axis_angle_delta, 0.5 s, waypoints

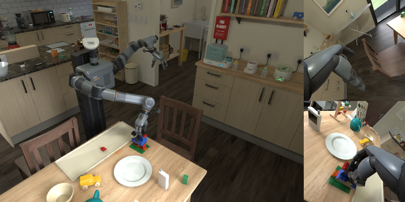R 682 -121 160, 0 0 -100, 6 -100 0, 29, tips 17 23 124, 25 69 125, 6 68 124, -14 43 56. L 433 378 432, 1 0 -100, -97 -26 -1, 96, tips 17 13 122, 29 -106 123, 6 -107 125, -18 -107 121. Base. Camera 1451 -943 1106, -54 66 -52, 77 64 0

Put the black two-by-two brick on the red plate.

right position: -0.3 -0.2 2.5; rotation: 0.47 0.01 0.88 0.1; gripper: 4.1; thumb: 0.0 -0.5 0.0; index: 0.1 0.7 0.0; middle: 0.0 0.8 0.0; ring: 0.0 -0.1 0.5
left position: -0.1 0.0 0.0; rotation: -0.37 0.92 0.09 0.4
base: 0.0 0.0 0.0
